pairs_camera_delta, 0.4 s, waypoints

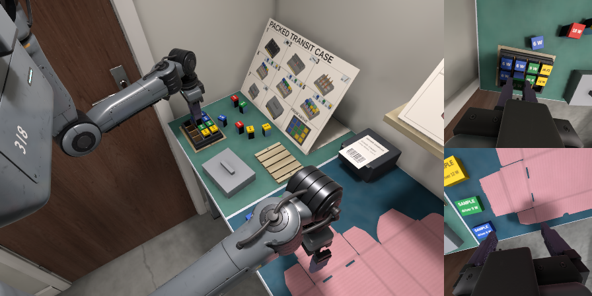R 172 206 598, 13 65 75, 37 67 -64, 94. L -93 -124 991, 13 65 75, 47 62 -63, 23. Base. Camera 739, -13 -65 -75

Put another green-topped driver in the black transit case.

R: position x=+0 y=+0 z=+0 | L: position x=+0 y=+3 z=+3 rotation rx=+0.1 ry=+0.1 rz=+0.1 grip=-6 | base forward=+0 left=+0 turn_left=+0.0
